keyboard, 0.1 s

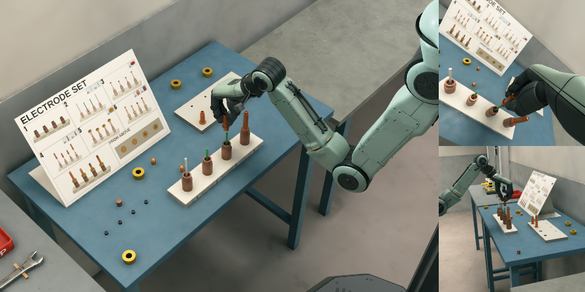R 24 1217 1222, 0 100 0, -73 0 69, 3, tips 19 46 148, 31 71 150, 7 66 149, -14 51 67. Base. Camera 1402, 0 74 68, 100 0 0

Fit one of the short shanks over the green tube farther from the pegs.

> d2 f4 s1 j1 x3
